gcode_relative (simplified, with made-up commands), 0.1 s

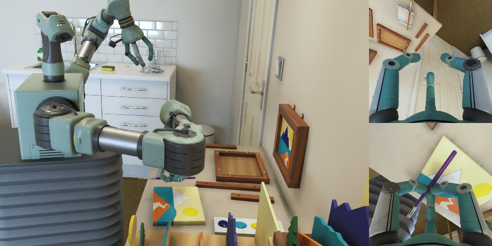R 383 -130 58, 1 10 -99, -10 -99 -10, 4, tips 0 -15 132, 7 4 131, -6 4 132. L 333 279 392, 40 9 -91, -70 67 -24, 47, tips 0 32 147, 27 -16 146, -27 -16 146. Base. Camera 166 -1122 593, 23 92 -31, 97 -23 4

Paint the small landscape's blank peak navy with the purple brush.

T1 G91 G1 X-0.1 Y0.8 Z0.2 A-0.1 B0.0 C0.0 S0.0
T2 G91 G1 X-0.2 Y1.2 Z-0.2 A-0.2 B0.1 C0.0 S47.2
M100 (base) 0.2 0.5 0.0
